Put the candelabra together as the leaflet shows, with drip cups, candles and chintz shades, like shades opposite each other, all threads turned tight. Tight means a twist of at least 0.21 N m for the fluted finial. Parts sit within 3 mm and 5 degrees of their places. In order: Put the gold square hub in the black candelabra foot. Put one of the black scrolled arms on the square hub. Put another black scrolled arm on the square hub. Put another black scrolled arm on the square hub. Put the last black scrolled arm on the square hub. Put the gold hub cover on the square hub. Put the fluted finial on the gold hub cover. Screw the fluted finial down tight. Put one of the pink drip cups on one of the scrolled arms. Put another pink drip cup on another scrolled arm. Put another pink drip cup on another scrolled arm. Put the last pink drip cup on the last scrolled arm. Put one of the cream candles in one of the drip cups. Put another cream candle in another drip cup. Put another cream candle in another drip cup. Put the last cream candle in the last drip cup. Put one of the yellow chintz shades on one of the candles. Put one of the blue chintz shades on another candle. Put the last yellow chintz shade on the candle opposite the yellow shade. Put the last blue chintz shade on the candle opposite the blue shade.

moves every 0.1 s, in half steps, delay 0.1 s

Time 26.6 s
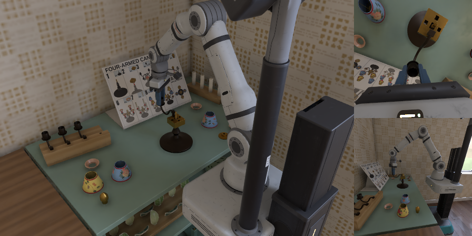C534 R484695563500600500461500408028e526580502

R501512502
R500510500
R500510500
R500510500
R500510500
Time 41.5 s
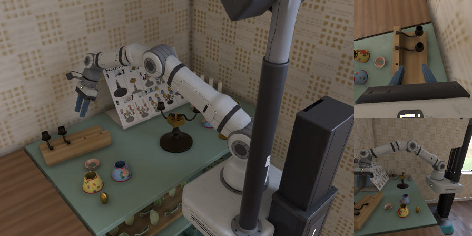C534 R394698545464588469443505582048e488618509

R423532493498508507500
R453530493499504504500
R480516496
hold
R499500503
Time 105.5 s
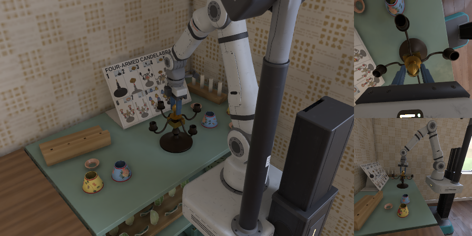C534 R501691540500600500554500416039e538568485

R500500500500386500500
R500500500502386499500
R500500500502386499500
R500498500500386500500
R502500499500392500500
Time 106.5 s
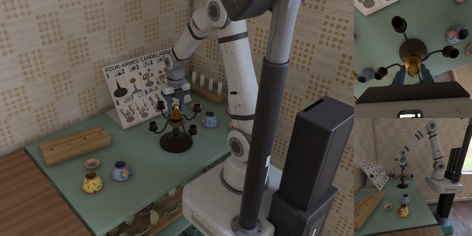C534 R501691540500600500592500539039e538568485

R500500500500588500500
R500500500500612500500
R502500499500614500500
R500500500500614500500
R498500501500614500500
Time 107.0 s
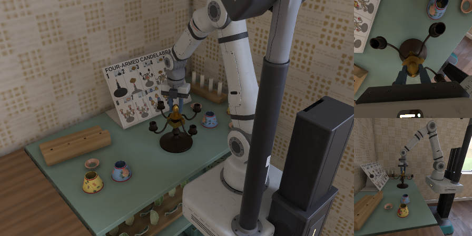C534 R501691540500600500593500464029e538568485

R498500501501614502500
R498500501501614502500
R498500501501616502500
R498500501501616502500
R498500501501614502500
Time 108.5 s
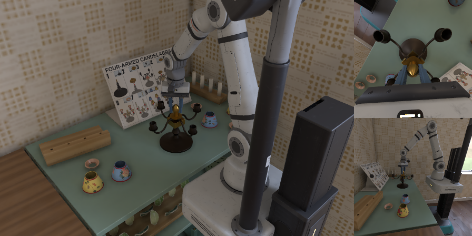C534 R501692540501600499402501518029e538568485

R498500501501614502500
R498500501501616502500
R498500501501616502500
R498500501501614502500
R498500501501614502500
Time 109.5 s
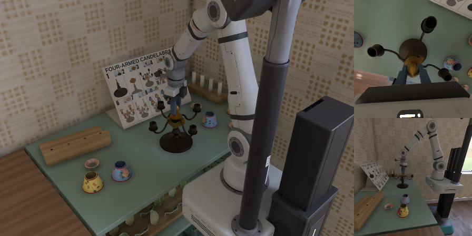C534 R501692540500600499562501578029e538568485

R500500500500530500500
hold
hold
R500500500500500500510
hold
hold
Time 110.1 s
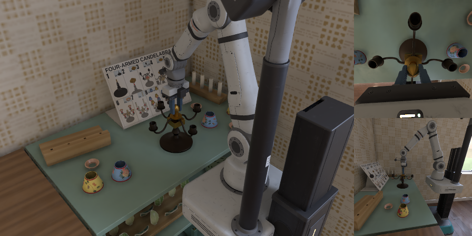C534 R501692540500600499572501569029e538568485

hold
R500500500500492500500
R500498500500456500500
R500498500502416499500
R500500500502392499500
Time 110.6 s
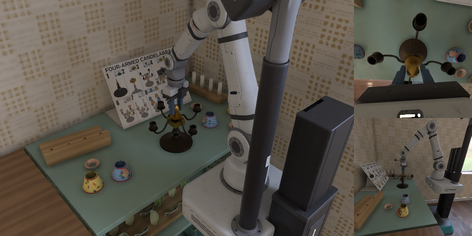C534 R501692540500600499558501582039e538568485

R499500498500386500500
R500500500500386500500
R500500500500386500500
R500500500500386500500
R500500500500386500500
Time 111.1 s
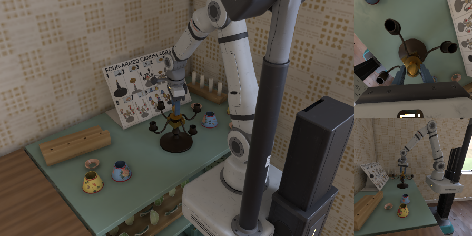C534 R501692540500600500465500594039e538568485

R500500500500386500500
R502500499500386500500
R500500500499386498500
R500500500502386499500
R500498500502386499500
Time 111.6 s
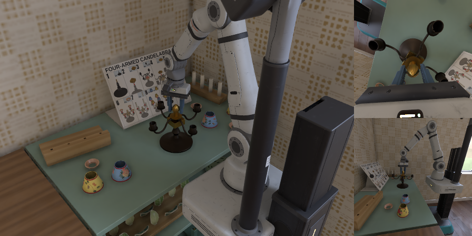C534 R501692540500600500401500513039e538568485

R500498500500392500500
R500500500500428500500
R500502500500470500500
hold
hold
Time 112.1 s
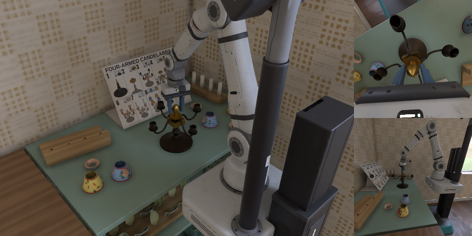C534 R501692540500600500407500462039e538568485

hold
R500498500500500500484
hold
hold
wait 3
R500500500500524500500
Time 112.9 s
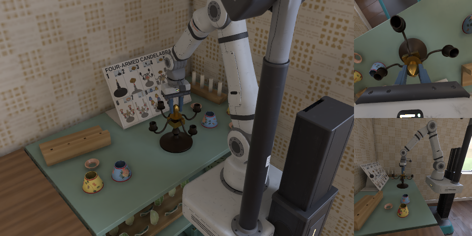C534 R501692540500600500407500462029e538568485

R500500500500566500500
R500500500500600500500
R500500500500612500500
R500500500498614501500
R499500498498616501500
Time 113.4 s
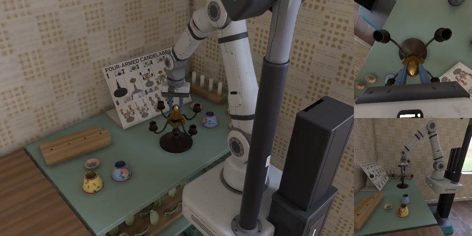C534 R501692540500600500404500528029e538568485

R498500501500600500500
R498500501500572500500
R498500501500550500500
R498500501500540500500
R498500501501538502500
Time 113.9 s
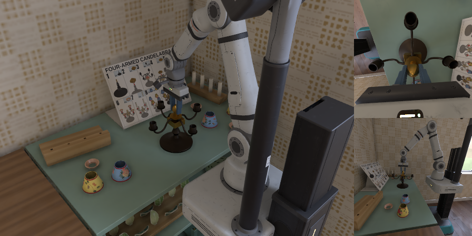C534 R501692540500600500440500580029e538568485

R498500501501538502500
R498500501501554502500
R498500501500582500500
R498500501501604502500
R498500501501614502500
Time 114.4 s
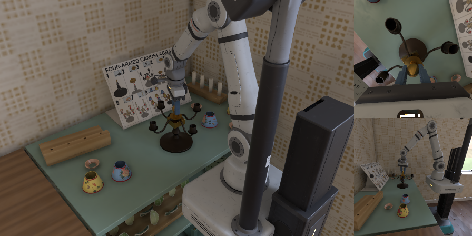C534 R501692540500600500481500598029e538568485

R498500501501616502500
R498500501500616500500
R498500501500592500500
R500500500500550500500
R500500500500490500500
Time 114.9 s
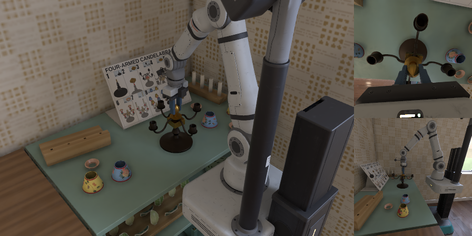C534 R501692541500600499570500571029e538568485

hold
hold
hold
hold
R500500500500506500500
R500500500500512500500
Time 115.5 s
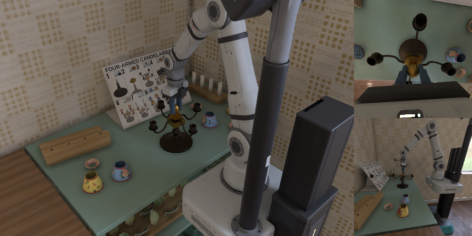C534 R501692541500600499564500577029e538568485

R500500500500512500500
hold
hold
R498500501500500500510
R498498501500498500514
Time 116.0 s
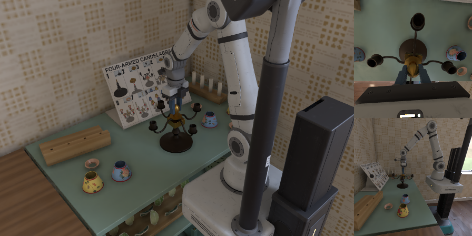C534 R501692541500600500568500574029e538568485

hold
hold
R500500500
R500498500
R500486500
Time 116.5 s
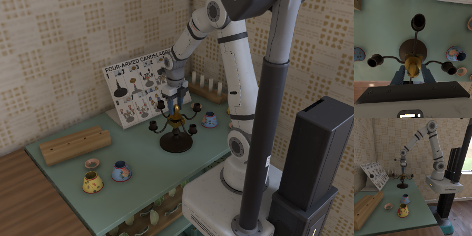C534 R501692541500600499567500574043e538568485

R500470500
R500452500
R505440502500500500535
R531440510500496500500
R560454521503490501500
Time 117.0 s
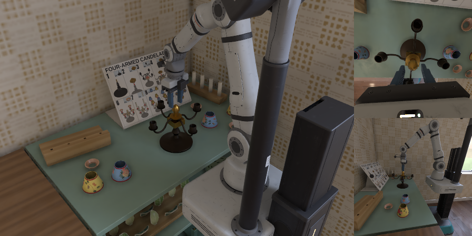C534 R501682541500600500567500574043e541566481

R583492530503484503500
R592528534503476503500
R595554537504472505500
R595558537504470505500
R595560535504470505500
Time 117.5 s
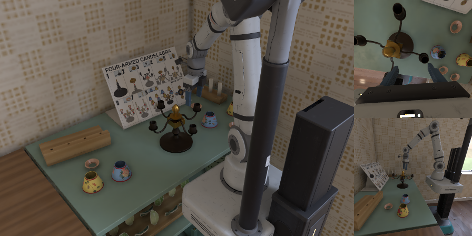C534 R522685549496600502553501585078e548565481

R593558535504468505500
R593558535505468507500
R595558535503468508500
R595558535502468506500
R595558535502468506500
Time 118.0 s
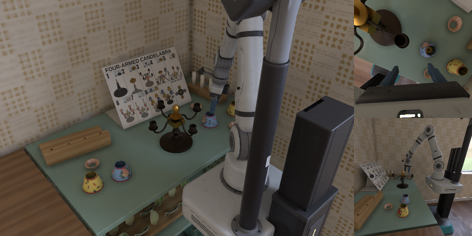C534 R548701559488599502525501597078e558571498

R593558535502468506500
R592560534502470506500
R583564530501476504500
R570566524501482504500
R544558516501490502500
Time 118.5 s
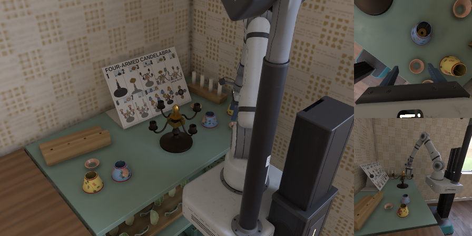C534 R569716567483599500503501600078e570582514

R522546509
R506524504
hold
hold
hold
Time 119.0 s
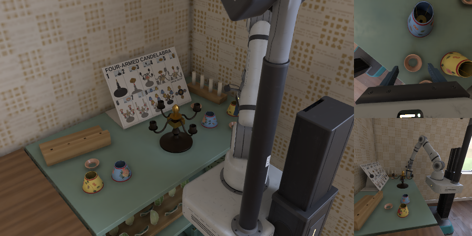C534 R572722568483598500501501600078e573586519

hold
R496522499500500500493
R492542501
R492552501
R494540500500500500482
R496524499
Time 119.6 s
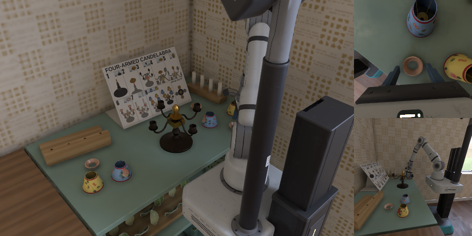C534 R571730569483598499501501600067e573591524

hold
hold
R500498500
R497480499500498500500
R497454497500494500500
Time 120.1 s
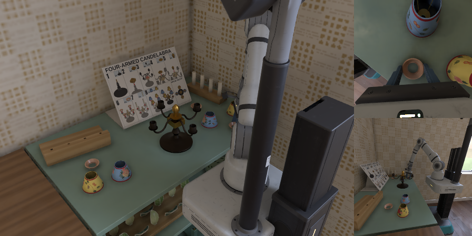C534 R570731568483598499501501600056e573592525

R487426488500484500500
R477412476500470500500
R459412461500454500500
R446422447500440500500
R436438438500432500500
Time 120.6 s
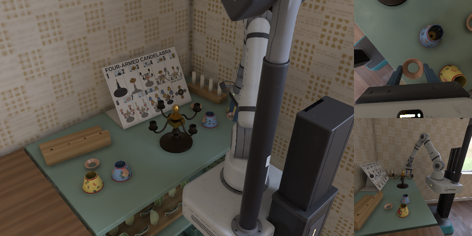C534 R563711561484598495471500596056e566578510

R432450433500430500500
R429456431498432501500
R429458429498432501500
R427458430498432501500
R429458429498432501500
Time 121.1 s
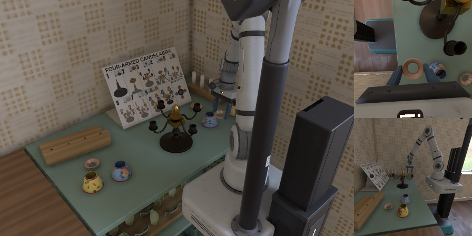C534 R545700544490598486422501563056e556569494

R429458431498432501500
R429458431501432502500
R427458430501434502500
R428458432498438501500
R431470435498450501500
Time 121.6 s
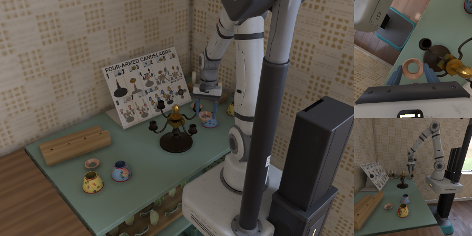C534 R530690528498599483401500515056e552564480

R437484441498466501500
R455502456499482503500
R473514478
R489516493
hold
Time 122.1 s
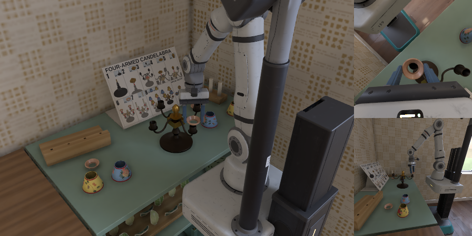C534 R518689517501598482400500493056e549563473

R500500500500500500500
hold
hold
R499502498
R501506497
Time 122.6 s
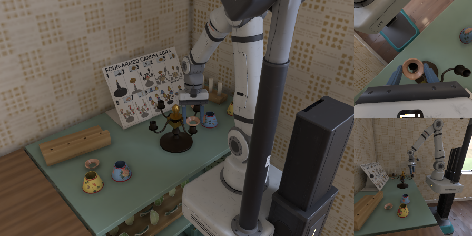C534 R518689517501598482400500493056e548563473

R501510497
R500512500
R500510500
R500510500
R500510500
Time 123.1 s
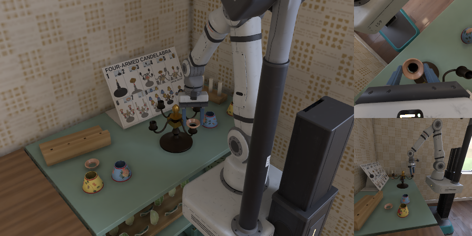C534 R518692517501598482400500493056e547563475

R498512501
R498512501
R500512500
R501510502
R501510502
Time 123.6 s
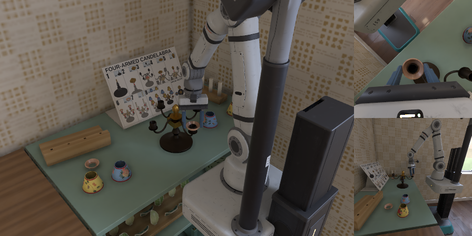C534 R518695517501598482400500493056e546564477

R500510500
R500512500
R500512500
R500512500
R500508500
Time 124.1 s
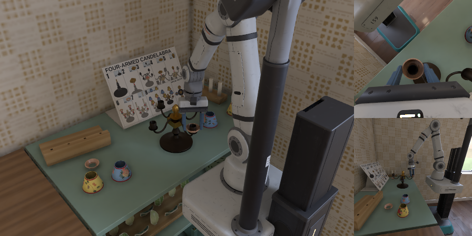C534 R518698517501598482400500493056e545565480

hold
hold
R500500500500500500510
R500500500500500500514
hold
hold
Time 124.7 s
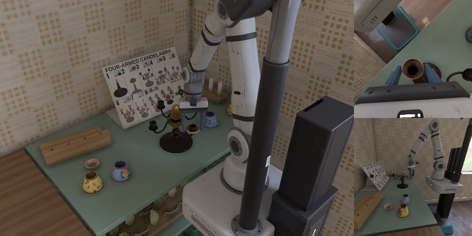C534 R518698517501598482400500493070e544565480

hold
R500496500
R499476504
R499452509500500500508
R500420511
R501402515502500499500
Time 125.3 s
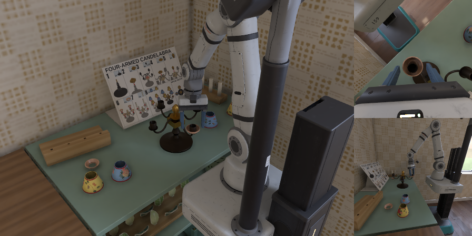C534 R518694518501598482400500493070e546564477

R504406537504502499500
R508430565
R509476592504504501500
R512520606
R513546610506502500500
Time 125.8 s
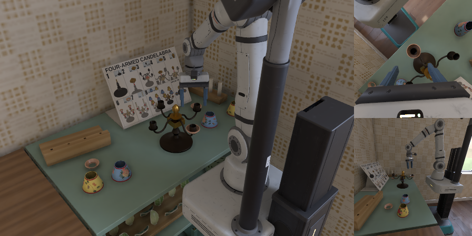C534 R519676532500599485400500495078e550563476

R511556611506502500500
R510556609508504499500
R512558608508504499500
R512558608508504499500
R510558609508502499500
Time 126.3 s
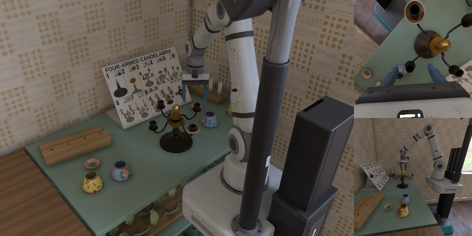C534 R522688557500599489400500497078e545571495

R510556609508502499500
R512556608509504501500
R512556608
R512556608506502500500
R510558609508502499500
